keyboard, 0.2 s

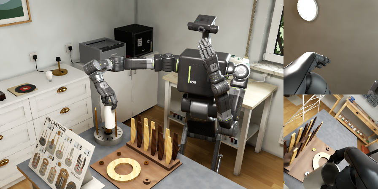R -177 738 1372, 0 100 0, 72 0 -69, 51, tips 15 13 124, 24 79 125, 6 80 125, -10 43 56, -22 41 51. L 327 432 1432, -34 -53 78, 22 76 61, 96, tips 15 12 123, 21 -106 124, 4 -106 125, -13 -107 122, -28 -104 102. Base. Camera 1885, 0 44 90, 100 0 0

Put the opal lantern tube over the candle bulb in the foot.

R> a20 r1 w38 e9 x15
